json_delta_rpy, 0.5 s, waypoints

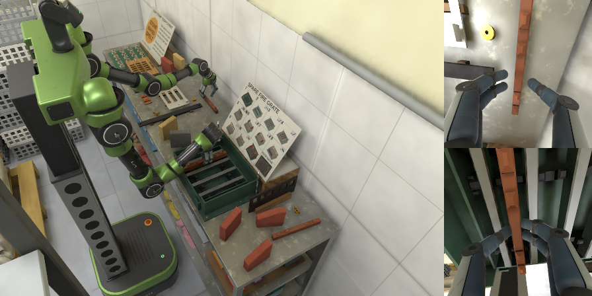R 478 -113 80, -4 -4 -100, -1 -100 4, 12, tips 0 -18 145, 12 11 146, -12 12 146. L 745 389 56, -9 0 -100, 100 0 -9, 32, tips 0 25 145, 12 -25 146, -12 -24 146. Base. Camera 29 -1093 1247, 34 62 -71, 88 -48 1

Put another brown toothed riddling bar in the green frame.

{"right": {"position": {"x": -1.1, "y": 0.3, "z": -12.4}, "rotation": {"roll": 0.0, "pitch": -1.0, "yaw": 0.0}, "grip": 0.00, "thumb": {"thumb_x": 0.0, "thumb_y": 18.3, "thumb_z": -7.9}, "index": {"index_x": 0.0, "index_y": -18.9, "index_z": -9.1}, "middle": {"middle_x": 0.0, "middle_y": -14.7, "middle_z": -7.0}}, "left": {"position": {"x": -0.6, "y": -0.6, "z": -30.9}, "rotation": {"roll": -0.2, "pitch": -0.2, "yaw": 0.4}, "grip": 0.20, "thumb": {"thumb_x": 0.0, "thumb_y": -5.9, "thumb_z": -1.0}, "index": {"index_x": 0.0, "index_y": 3.9, "index_z": 0.0}, "middle": {"middle_x": 0.0, "middle_y": 4.8, "middle_z": 0.0}}, "base": {"forward": 0.0, "left": -0.1, "turn_left": 0.0}}
